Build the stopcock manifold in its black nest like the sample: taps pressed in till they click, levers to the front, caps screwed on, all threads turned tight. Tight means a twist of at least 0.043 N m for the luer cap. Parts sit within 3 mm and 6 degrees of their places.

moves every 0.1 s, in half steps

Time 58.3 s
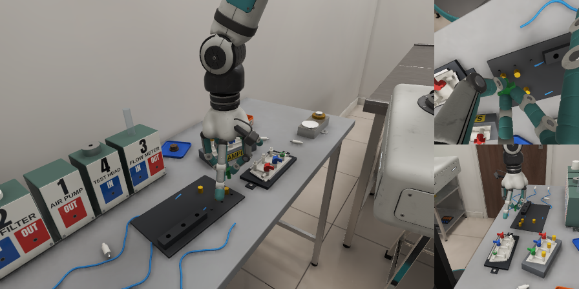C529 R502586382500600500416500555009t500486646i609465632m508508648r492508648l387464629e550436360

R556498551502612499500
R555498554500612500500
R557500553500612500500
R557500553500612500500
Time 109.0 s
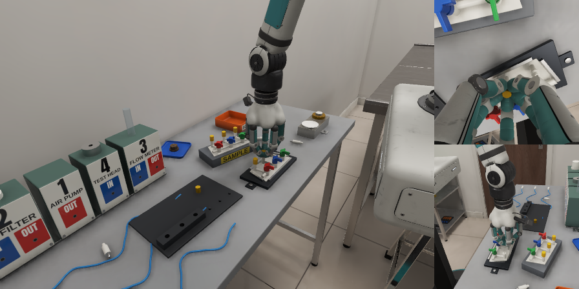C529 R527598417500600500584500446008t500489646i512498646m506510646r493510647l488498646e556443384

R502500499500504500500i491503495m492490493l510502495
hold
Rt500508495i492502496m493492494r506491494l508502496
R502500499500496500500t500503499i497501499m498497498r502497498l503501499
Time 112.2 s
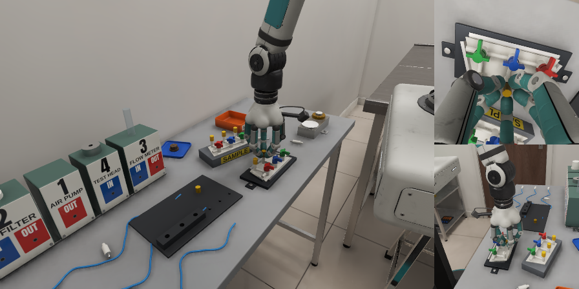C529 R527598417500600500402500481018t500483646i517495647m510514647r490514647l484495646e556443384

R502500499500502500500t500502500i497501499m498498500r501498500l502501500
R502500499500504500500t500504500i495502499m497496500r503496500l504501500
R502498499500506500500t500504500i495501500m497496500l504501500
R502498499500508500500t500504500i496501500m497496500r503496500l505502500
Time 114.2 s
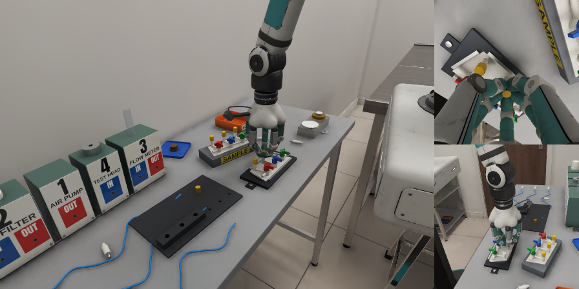C529 R527598417500600500581500558008t500487646i512496646m507510647r493509647l489496646e556443384

R502500499500608500500
R500500500500606500500
R502500499500606500500
R502500499500606500500
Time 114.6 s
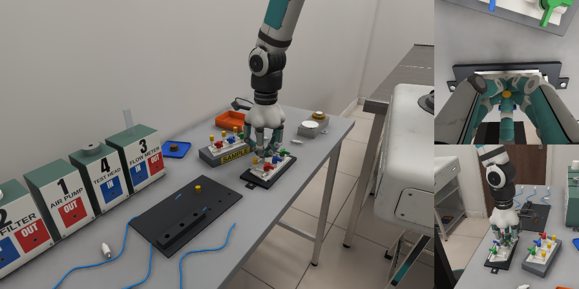C529 R527598417500600499598500482008t500488646i512496646m507510647r493510647l489496646e555443384

R502500499501600502500
R501500502500568500500
hold
R502500499500504500500
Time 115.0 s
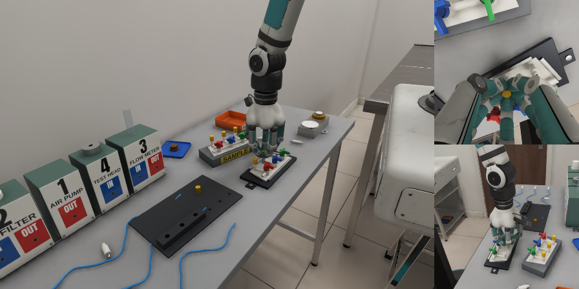C529 R527598417500600499583500445008t500488646i512496646m507510647r493510647l489496646e555444384

R502500499
hold
Rt500505498i492503496m496493496r504493496l508501496
R502498499500498500500t500501499i498501499m499498499r501498499l502500499
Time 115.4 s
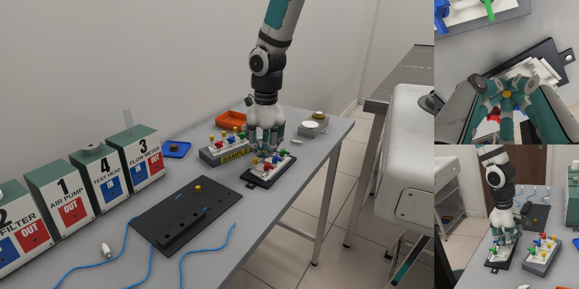C529 R527598417500600499583500445008t500487646i512496647m507510647r493510647l489496647e555443384

R502498499500494500500t500499500i501500500m500501500r500501500l499500500
R502500499501492502500m500501500r500501500
R503498501501486502500t500499500r500501500l499500500
R503498501500470500500i501499500m501500500r499501500
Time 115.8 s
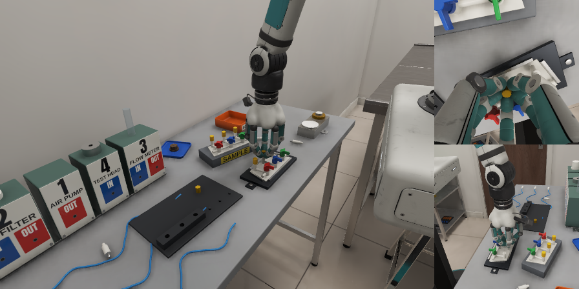C529 R527598417499600500588500453012t500486646i513496647m508511647r492511647l487496647e556443384

R502498499500448500500t500498499i503499499m502502499r499502499l498499499
R502498499500422500500r499502499
R502498499500404500500t500499500i502499500
R502498499500398500500m501502500r499501500l498499500
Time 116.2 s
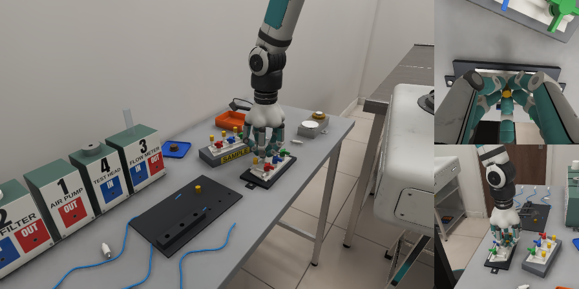C529 R527598417500600499599500512016t500484646i516495646m509513646r491513646l485495646e556443384

R502498499500396500500l499500501
R502498499500396500500t500499500m501500500
R502498499500396500500
R502498499501396502500
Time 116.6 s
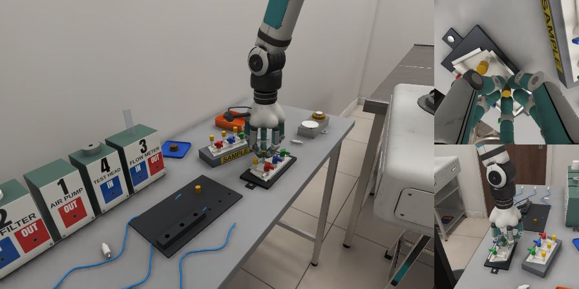C529 R527598417501600500561500579018t500483646i516495646m510514646r491513646l484495647e555443384

R502498499500396500500t500500501
R502498499500396500500
R502500499500394500500
R502500499500394500500
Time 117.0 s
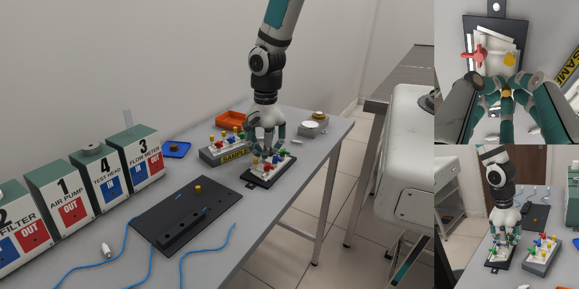C529 R527598417500600500487500599017t500483647i516495646m510514646r491513646l484495647e556443384

R502498499500396500500
R502498499500396500500
R502498499500396500500
R502498499500396500500
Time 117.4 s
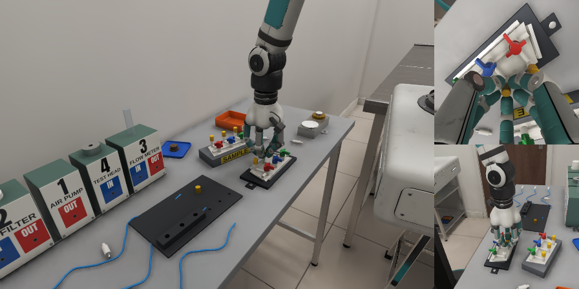C529 R527598417500600500420500560017t500483647i516495646m510514646r491513646l484495647e556443384

R502498499500396500500
R502498499500396500500
R502498499500396500500
R502500499500412500500
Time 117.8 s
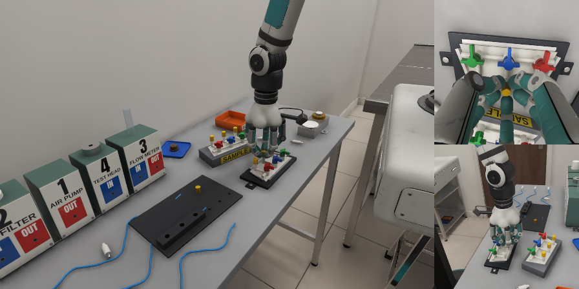C529 R527598417500600500401500488017t500483647i516495646m510514646r491513646l484495647e556443384

R502500499500452500500
hold
hold
R502498499500502500500t500502500m499500500r500499500l502500500
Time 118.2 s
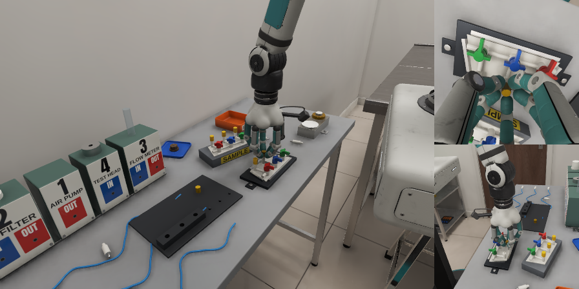C529 R527598417500600500403500475017t500483647i516495646m510514646r491513646l484495647e556443384

R502498499500504500500t500505500i496501500m497497500r502496500l505501500
R502498499500506500500t500506500m497496500l505502500
R502498499500506500500t500506500i495502500m497496500r503496500l506502500
R502498499500510500500t500500499i495502500m497496500r503496500l501501499
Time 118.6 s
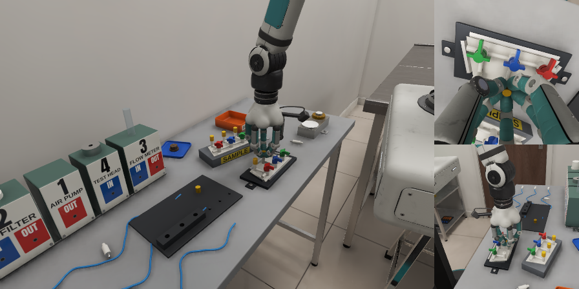C529 R527597417500600500402500479010t500487648i513496647m508511647r492511647l488496648e556443384

R500500500500520500500t500504498i498501499m498498499r502498499l504501498
R500500500500552500500t500507496i494502496m496494495r504494495l509503495
R502500499500584500500t500511495i490504493m493491493r507491493l513504493
R502500499500598500500t500511494i488504492m492490492r507489492l514504491
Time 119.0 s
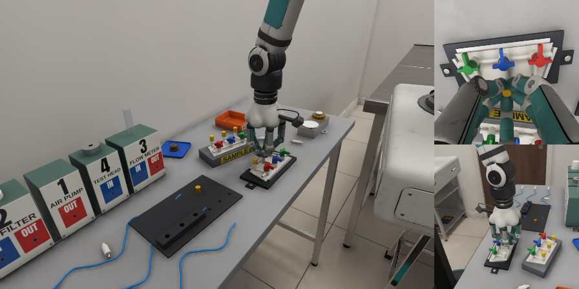C529 R527598417501600500403500525008t500488647i512496646m508510647r493510647l489497647e556443384

R502500499500600500500
R502498499500602500500i489504493l513503492
R502498499500606500500
R502498499500608500500
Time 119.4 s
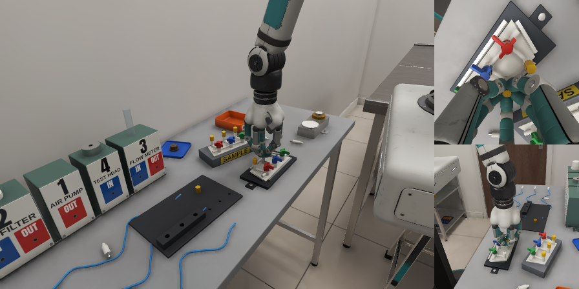C529 R527598417501600500449501586008t500489647i512496646m508510646r493510647l489497647e555443384

R502500499500606500500
R502500499503606501500
R502498499503606501500
R503498501500606500500
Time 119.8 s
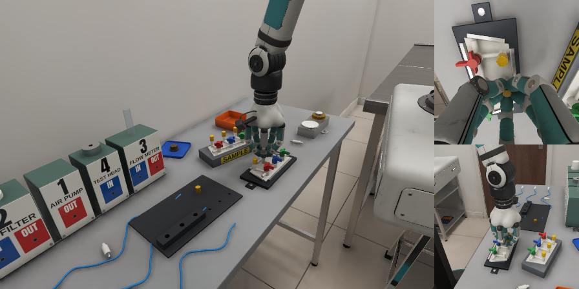C529 R527598417501600500527500596008t500489647i512496646m508510646r493510646l489497647e555443384

R503498501498606501500
R502498499500608500500
R502498499500608500500
R502500499501606502500
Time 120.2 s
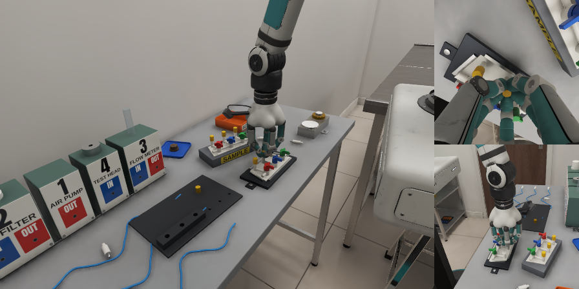C529 R527598417500600499588500547008t500489647i511496646m508510646r493510646l489497647e556443384

R502500499503606501500
R502498499500606500500
R500498500500604500500i490507494m490492493r504488493l513500494
R503500501500600500500t500509495i492507494m490494494r502489494l511498495
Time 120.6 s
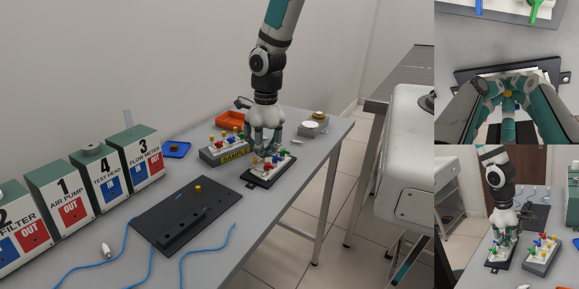C529 R527598417500600500596500471008t500489647i511494646m510508646r496511646l489499647e556443384

R502500499500568500500t500507496i494508496m490496495r500489495l510496496
R502498499500528500500t500508496i494509495m488496495r500488495l512495495
Rt500509495i493510495m486496494r500486494l513495494
Rt500510495i492511494m485495493r501485493l514495493
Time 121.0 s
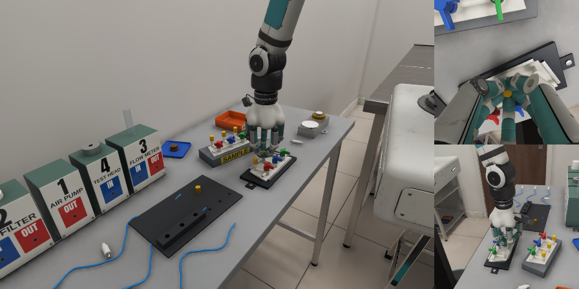C529 R527598417500600500587500451008t500489647i511494646m510508646r496512646l489499647e556443384

Rt500509496i493508495m488495494r501487494l512497494
Rt500504498i497503498m495498498r500494498l505498498
Rt500499500i500499500m501500500r500501500l499500500
Ri501499500m500501500
R502498499t500499500m500501500r499500500
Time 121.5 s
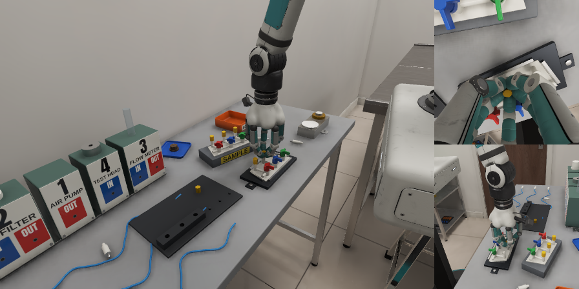C529 R527598417500600500587500451012t500487648i513493647m512509647r495513647l487499647e556443384

Rt500499499i501500499m500501499r499500499l500499499
Rt500498499i502499499m501502499r498501499l498499499
Rt500494500i505499500m502506500r495504500l493496500
Rt500495500i505500501m501506501l494496500
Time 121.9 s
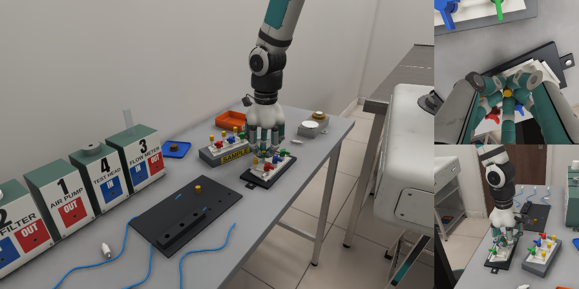C529 R527598417500600500587500451019t500483647i516493646m513512646r492515646l484497646e556443384

Ri503501501m500505501r496502501l496497501
Rm498502500r498500500l499498500
R502496499r499499500
R502494499r499499500
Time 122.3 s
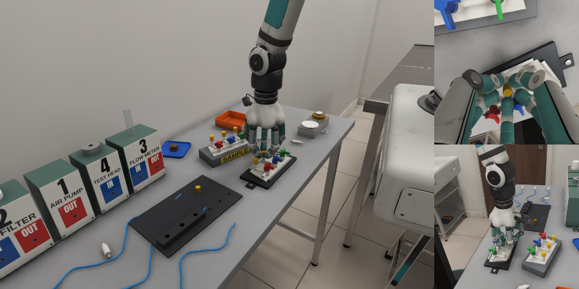C529 R527598417500600500587500451022t500481647i518493647m512516647r489516647l482494647e556443384

R502494499
hold
hold
R502490499t500499500i501500500
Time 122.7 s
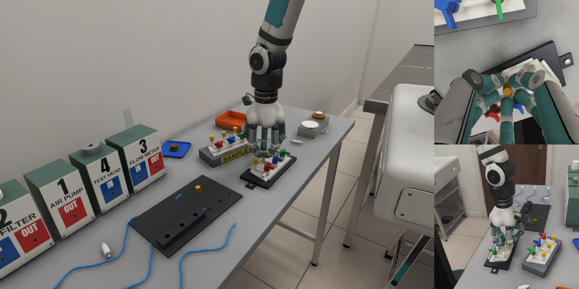C529 R527597417500600500587500451022t500481647i518493647m511516647r489515647l482494647e556443383

R502480499i502500500m501501500r499501500l499499500
R502466499
R500458500500496500500
R489462493500476500500
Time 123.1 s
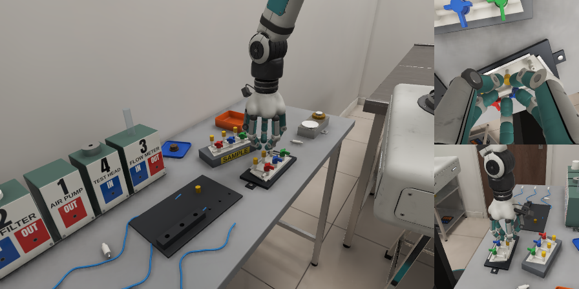C529 R526590417500600500589500455024t500480647i519493647m512516647r488516647l481493647e559439379

R478470484500452500500
R462478474500422500500
R449484466500398500500
R442490462500388500500
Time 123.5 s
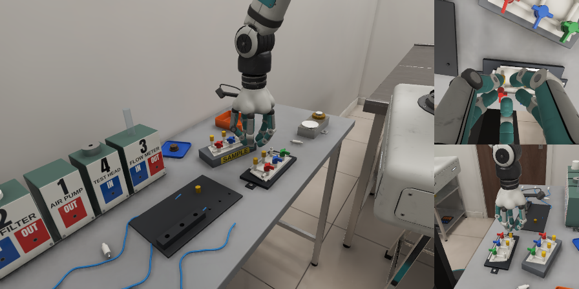C529 R517586411500600500599500517025t500480647i520493647m512517647r488516647l481493647e558437374

R439494461498388501500
R439498459498388501500
R439500459500386500500
R441504460500386500500
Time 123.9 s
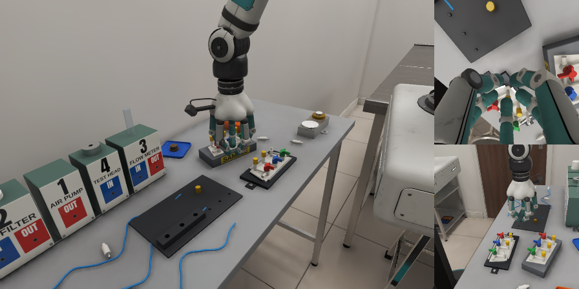C529 R503586402501600500552499586025t500480647i520493647m512517647r488516647l481493647e552439370

R441506460498388501500
R439510461498388501500
R442516462498388501500
R449520466499386503500
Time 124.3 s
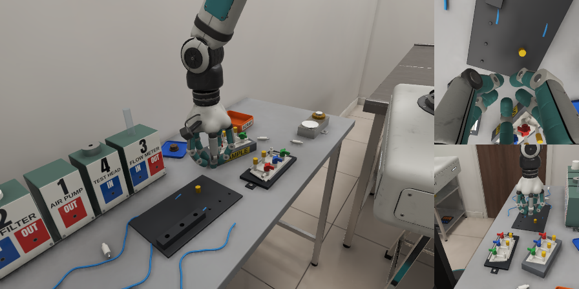C529 R490589393501600500470500595025t500480647i520493647m512517647r488516647l481493647e543443367

R457522472499388503500
R471524480500396500500
R481526487500408500500
R492520494498430501500
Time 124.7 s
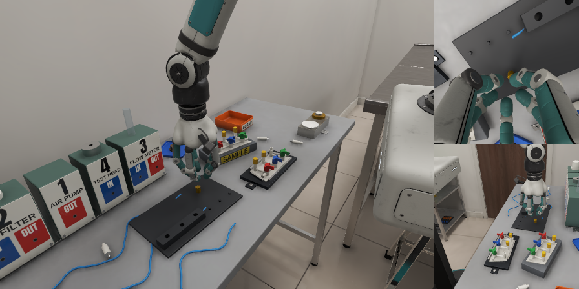C529 R483594389501600500413501550025t500480647i520493647m512517647r488516647l481493647e536447366

R497512499498454501500
R500504500501478502500
hold
hold
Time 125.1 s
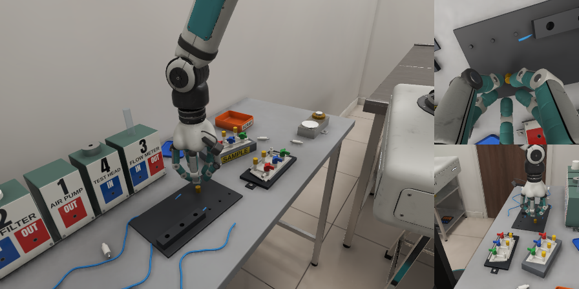C529 R483596389500600501407500536025t500480647i520493647m512517647r488516647l481493647e535448366

hold
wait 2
R505498503
hold
hold
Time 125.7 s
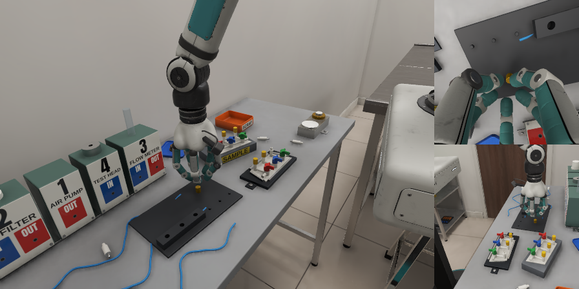C529 R483596389500600501407500537025t500480647i520493647m512517647r488516647l481493647e535448366

hold
R498510501
R496522501
R494530502
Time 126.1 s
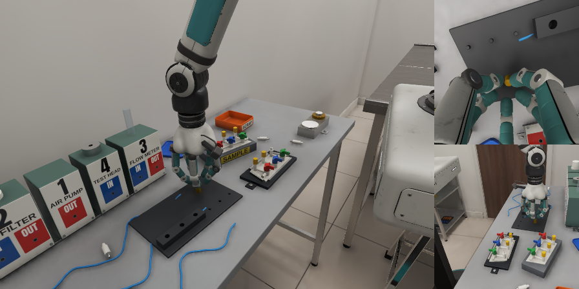C529 R482599389501600501407500537025t500480647i520493647m512517647r488516647l481493647e534450367

R496530501
R500526500
R503520501
R503514501
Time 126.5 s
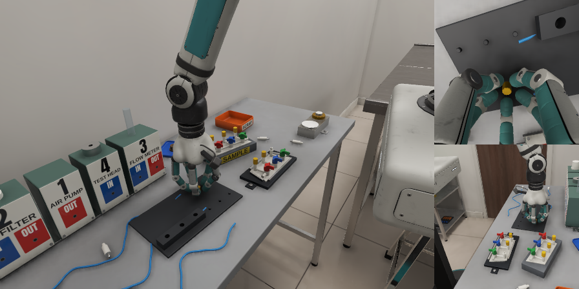C529 R481605389501600501407500537025t500480647i520493647m512517647r488516647l481493647e530454368

R503508501
R503504501
hold
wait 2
Rt500504500i497501500m498497500r502497500l503501500
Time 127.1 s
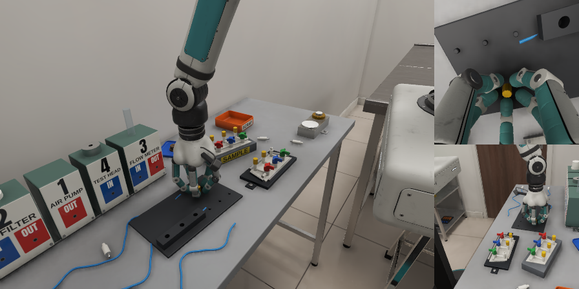C529 R481606389500600501407500537025t500480647i520493647m512517647r488516647l481493647e529455369

Rt500506500i495502500m497496500r503496500l505502500
Rt500506500i495502500m497496500r503496500
Rt500506500i495502500m497496500r503496500l505502500
Rt500506500i495502500m497496500r503496500l505502500
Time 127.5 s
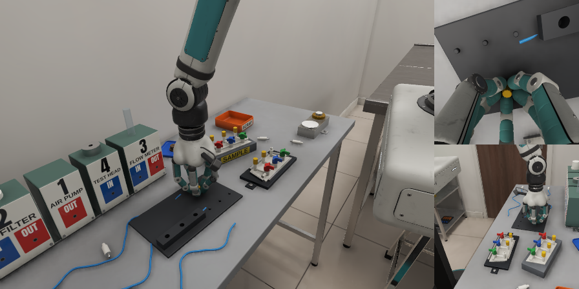C529 R481606389500600501407500537013t500487647i515495647m509513647r491512647l485495647e529455369

Rt500506500i494502500m497496500r503495500l505502500
R502498499t500501499i494502499m499499499r501499499l506502499
Ri498500499l505501499
Rt500507496i494502496m495494496r505493496l506502496
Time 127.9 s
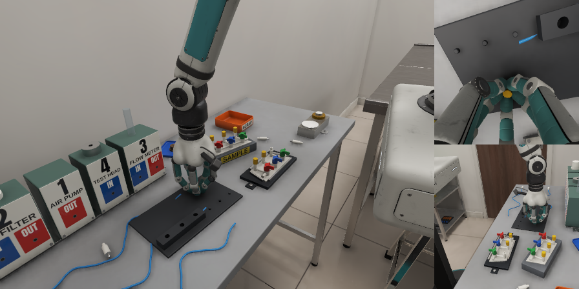C529 R481606389500600501407500537011t500488648i512496648m509512647r491512648l488497648e529455369

Rt500511495i489503493m492489494r508489494l510503494
Rt500512494i486504491m491487491r509487491l513504491
Rm491487492r509487491
R503494501i487505492l512504492
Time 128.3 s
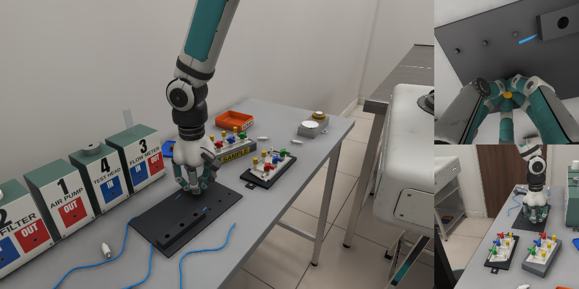C529 R481606389500600501407500537008t500490647i511496647m508511647r492511647l490497647e529455369

R503486501r509488492l512504493
R503476501
R503468501
R508458504500488500500
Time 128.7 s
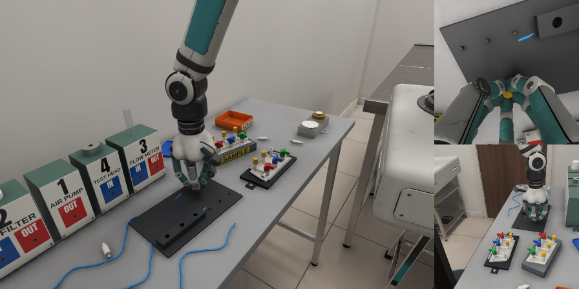C529 R481601389500600501407500537008t500490647i511496647m508511647r492511647l490497647e532452368

R518452509500470500500
R534452523500450500500
R554458537500430500500
R567464546500420500500
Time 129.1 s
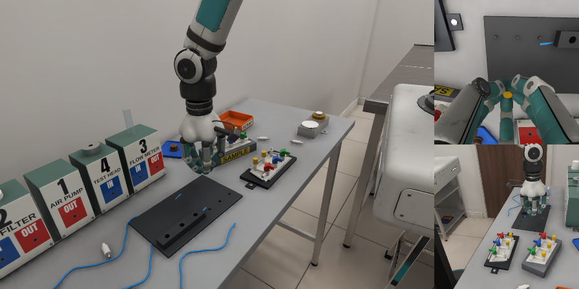C529 R488592394500600501400500501008t500490647i511496647m508511647r492511647l490497647e540445368

R575472552499420498500
R580480552499422498500
R580488554500422500500i488506492m491487491l511505492
R580492554500422500500
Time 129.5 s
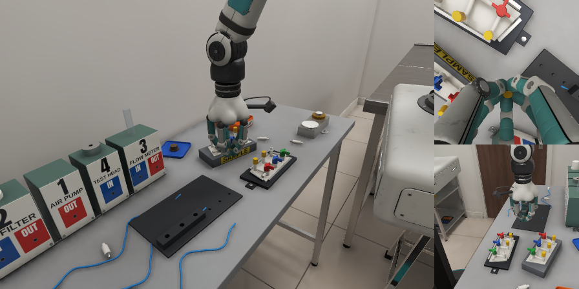C529 R505587405500600500417500445008t500490647i511496647m508511647r492511647l490497647e551440372

R580496554502422499500
R578500553502422499500
R575504550502422499500
R571508547502422499500
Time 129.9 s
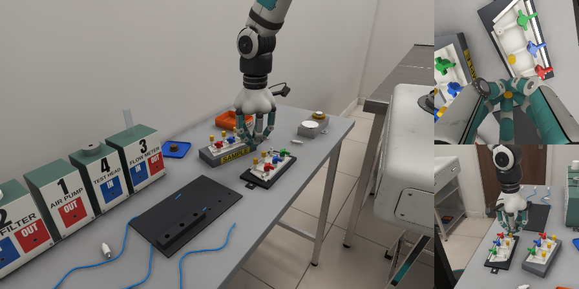C529 R522587417499600500461500408008t500490647i511497647m508511647r492511647l489497646e559438377

R564512543502420499500
R553518536499422498500i488506493r510487491l511505494
R539520525499430498500
R523518514502448499500
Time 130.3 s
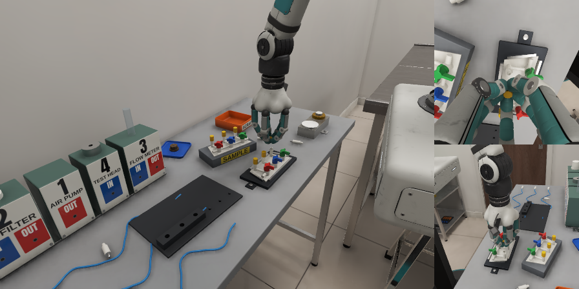C529 R533591425500600499517499401008t500490647i511497647m508511647r492511647l489497647e562440384

R513514507502468499500
R504506501500486500500
R502500499500496500500
hold
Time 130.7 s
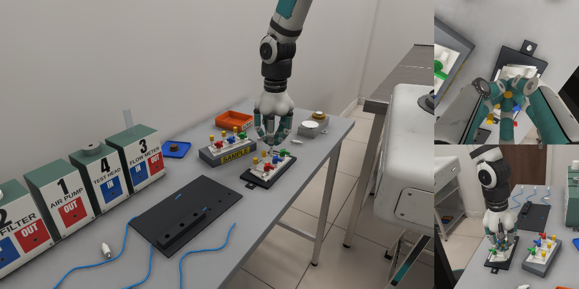C529 R534593426500600500531500405008t500490647i511497647m508511647r492511647l489497647e562441385

hold
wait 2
R499498498
hold
R501498497
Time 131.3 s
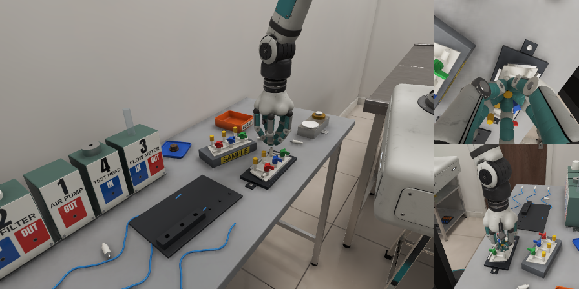C529 R534593426500600500531500405008t500490647i511497647m508511647r492511647l489497647e562441385

hold
hold
R502500499
R503502501
R501506504
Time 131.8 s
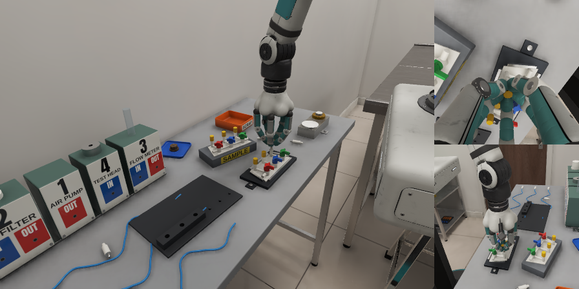C529 R534594426500600500531500405008t500490647i511497647m508511647r492511647l489497647e562441386

R501508504t500510495m491486490
R503510501
R502510499
R501510497
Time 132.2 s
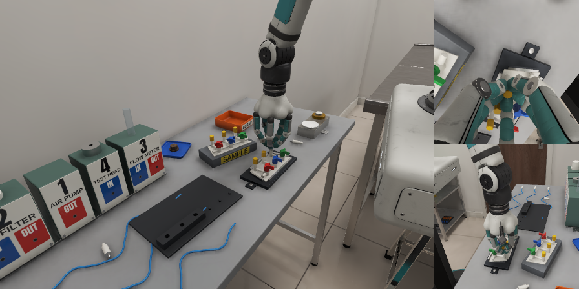C529 R534596426500600500531500405008t500490648i511497647m508511647r492511647l489497647e561443387

R501508497
R502508499
R502508499
R502498499
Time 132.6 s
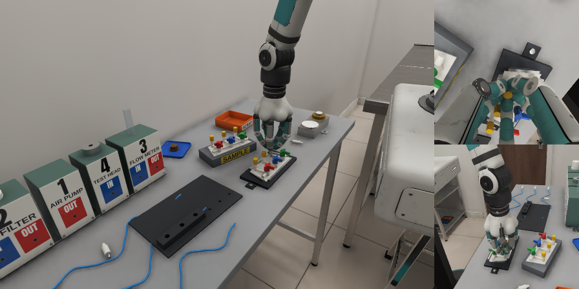C529 R534597426500600500531500405008t500490648i511497647m508511647r492511647l489497647e560444388

hold
hold
hold
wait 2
R502500499500542500500
